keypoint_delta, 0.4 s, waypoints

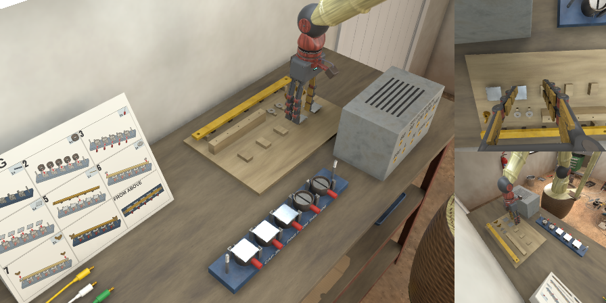R 213 801 1057, -1 100 0, -70 -1 -71, 60. Base. Camera 1740, 0 67 74, 100 0 0

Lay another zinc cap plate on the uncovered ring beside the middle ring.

R507525539501499502501500502 B500500500
